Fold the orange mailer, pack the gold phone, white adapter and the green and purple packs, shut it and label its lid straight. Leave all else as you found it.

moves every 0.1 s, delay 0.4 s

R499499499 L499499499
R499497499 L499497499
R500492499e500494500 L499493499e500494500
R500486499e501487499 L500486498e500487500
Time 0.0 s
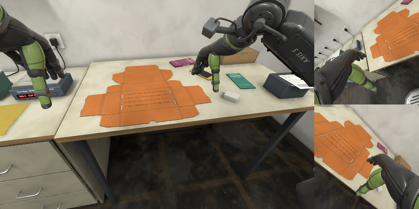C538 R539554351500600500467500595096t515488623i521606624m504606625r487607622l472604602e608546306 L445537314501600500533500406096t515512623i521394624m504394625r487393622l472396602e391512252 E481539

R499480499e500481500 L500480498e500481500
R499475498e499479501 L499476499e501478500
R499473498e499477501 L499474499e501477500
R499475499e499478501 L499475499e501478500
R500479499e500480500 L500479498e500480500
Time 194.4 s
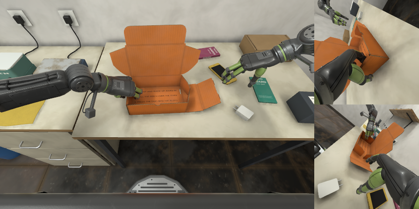C554 R578599347482598501402482508086t515496625i524596626m506599625r490540566l479539560e625557275 L470614344500590543400503495039t515480624i524426625m506426625r490460568l479460559e384560285 E500555

Rt500504500i500495500m500494500 L525491503485497500500t500502500r500500499
Rt500503500i500497500m500495500 L529497504483497500500e530493529
Rt500498500i500499500m500499500 L529502505483497500500
Rt500503500i500497500m500498500l500501499 L527505504484497500500
Rt500499500i500499500 L521514502487497500500
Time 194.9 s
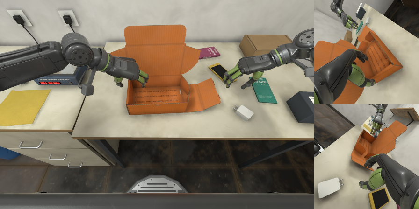C554 R578601347482598501402482508049t515515624i524578625m506580625r490540566l479539560e625558275 L478598345500596527400502491070t515496624i524411625m506411625r490460567l479460559e391552294 E500555

Rt500505499i500497499m500497499 L514526501491498500500
Rt500501500i500501500m500499500 L506537500495499500500
Rt500506500i500499500m500498500r500500499 L501542499
Rt500500501i500502500r500499500l500500501 L499539499
Ri500501500m500499500r500500501 L499530499e503513499
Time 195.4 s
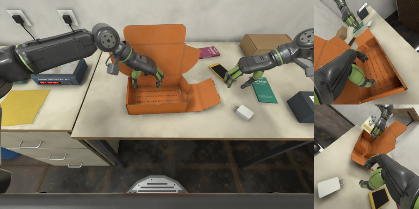C554 R578601347482598501402482508046t515515624i524575625m506578625r490540566l478539559e624558275 L490602346499600502401499486070t515496624i524411625m506411625r490460566l479460559e403552303 E500555

Rt500498500r500500501 L499517499
L499506499
hold
hold
hold
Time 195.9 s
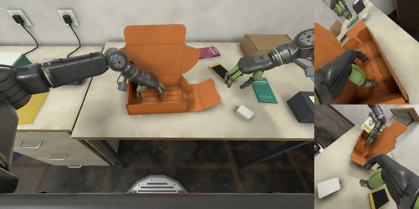C554 R578601347482598501402482508043t515518625i524576625m506576625r490540566l478539560e625558275 L491622346499600499401499486070t515496624i524411625m506411625r490460566l479460559e407562304 E500555

hold
R498498499 L499498499
hold
hold
R499498499
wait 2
L499501498
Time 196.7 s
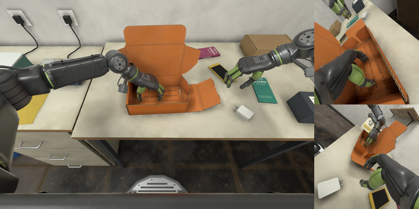C554 R577601347482598501402482508044t515517624i524576625m506576625r490540566l478539560e624558275 L491622346499600500401499486070t515496624i524411625m506411625r490460566l479460559e407563304 E500555

L499504498
L499506499
L499506499
L498509499500500500500i500499500m500499501
L498511499
L498512499i500498500
Lm500498501
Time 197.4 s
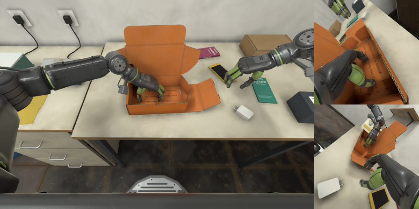C554 R577601347482598501402482508044t515517624i524576625m506576625r490540566l478539560e625558275 L491623346500600500401500486069t515496624i524412625m506412624r490460566l479460559e407564304 E500555

Li500497500m500497501
hold
R498499501t500503500i500498500m500498500 Lt500498500i499496500
R487499503501499500500t500513500i500488500m500488500 L497514499m499496502
R470499507501497500500 L497515499
R459499510500496501500t500512500i500488500m500489500 L497516499t499497501i499495500m499495502
R457499511500496501500t500506498i499497499m500497499r500500499l501500499
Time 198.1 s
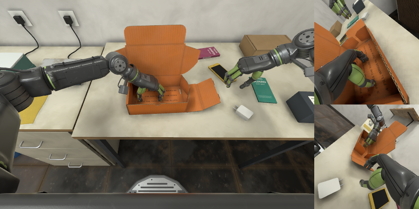C554 R577601348482598501402482508044t515517624i524576625m506576625r490540566l478539560e624558276 L492624347500600500401500486069t515497624i524413625m507412625r490460566l479460559e407564305 E500555

R459500511500496501500t500499500i500499500m500499500l501500500e485501520 L497517499m499494502
R461501510500496501500t500505498i500497499m500497499l500500499 Lt499496501i501502500m499493502
R468505508500497501500t501515496i499491498m500492497r500500497l500500498 Li501503500m499492502
R476512506500497501500t500499500i500500501m500499500r500500499l500499500 Lt499496500i500501500m499496501
R485517504t500501500i499500500m500499500r500500501 Lt500493500i500502500m499500500r500500498l500500499
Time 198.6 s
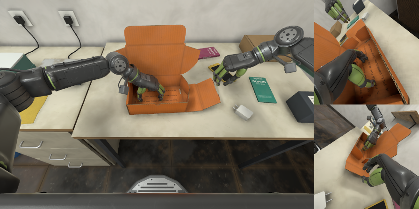C554 R560601352481598501402481502016t515532624i523563625m506563625r490540566l479539560e618560286 L492624348500600501401500486072t515497624i523408625m507413625r490460566l479460559e407564305 E500555

R490521502500498500500t499492503i501504501m500503502l500500501 Lt500490500i500503500m499502500r500500497l501500497
R493522502500498500500 Lt500491500
R492520501t500497501 L496517498t499492501i499502501m500500501r500500497
R488514501500499500500 Lt499493501m500499501r500500497l500500498
R482508500e494501506 Lt499494500
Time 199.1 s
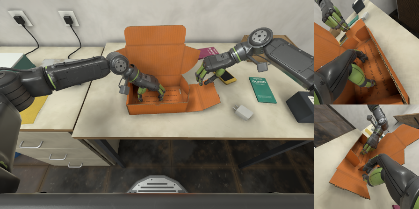C554 R548605354479598500402479497009t515536623i523560625m506560624r490540565l479539559e612563291 L492624348500600501401500486071t515498624i524409625m507413624r490460566l478460559e408565305 E500555

R478503500 Lr500499498
R478501500 Lt499493500
R478501500 Lt499494501
R478501500 Lt499495501i499501500
R485501500 Lt499496501m500499501r500500501l500500501
